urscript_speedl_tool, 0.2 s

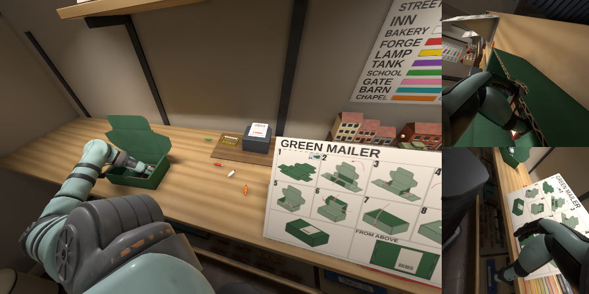R 347 374 -72, 0 100 0, -48 0 88, 70, tips 13 -2 105, 18 81 105, 3 81 105. L -373 504 452, 8 94 33, -97 0 23, 62, tips 13 -2 105, 18 -77 105, 3 -77 106. Base. Head 52 35. Camera 1371, -7 64 76, 99 10 0

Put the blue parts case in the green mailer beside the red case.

speedl(in_tool([0.000, 0.000, 0.000, 0.00, 0.00, 0.00]), a=5) # right
rq_move(32) # right
set_thumb([0.000, 0.000, 0.000]) # right
set_index([0.000, 0.000, 0.000]) # right
set_middle([0.000, 0.000, 0.000]) # right
speedl(in_tool([-0.002, -0.001, -0.009, 0.00, 0.00, 0.00]), a=5) # left
rq_move(57) # left
set_thumb([0.000, 0.000, 0.000]) # left
set_index([0.000, 0.000, 0.000]) # left
set_middle([0.000, 0.000, 0.000]) # left
set_base([0.000, 0.000, 0.00])
set_head([0.00, 0.00])
